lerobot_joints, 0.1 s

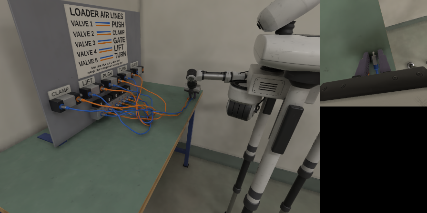R joints 104 95 -89 115 66 -95 102, 549 -428 16, 0 -49 -87, -100 1 0, 22. Torso joints 564. Base. Camera 304 758 503, 36 -82 -44, -91 -41 2
{"j1.pos": 103.5, "j2.pos": 95.3, "j3.pos": -89.3, "j4.pos": 115.4, "j5.pos": 66.0, "j6.pos": -94.6, "j7.pos": 101.6, "grip.pos": 20, "t1.pos": 564.2, "forward.pos": 0.0, "left.pos": 0.0, "turn_left.pos": 0.0}

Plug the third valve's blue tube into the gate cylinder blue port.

{"j1.pos": 103.2, "j2.pos": 95.0, "j3.pos": -89.1, "j4.pos": 117.2, "j5.pos": 66.3, "j6.pos": -95.9, "j7.pos": 103.4, "grip.pos": 20, "t1.pos": 564.2, "forward.pos": 0.1, "left.pos": 0.0, "turn_left.pos": 0.0}
